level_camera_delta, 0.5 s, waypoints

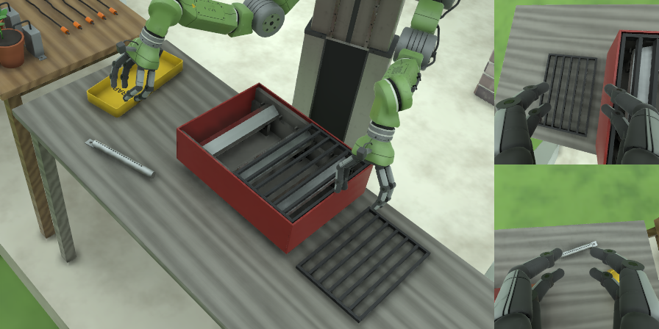R -236 1031 1221, -42 87 -25, -63 -8 77, 41, tips 18 -29 147, 18 28 146, -18 29 146, -18 -28 146. L 354 1061 925, -16 90 -41, -77 15 62, 83, tips 18 50 147, 18 -50 147, -18 -50 147, -18 49 147. Base. Camera 1263, 6 73 69, 100 -8 0

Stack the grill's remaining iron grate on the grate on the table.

R499500500500500500501t500500500i500501500m500501500r500499500 L388515620546511480501t500500500i500499500m500499500r500500500
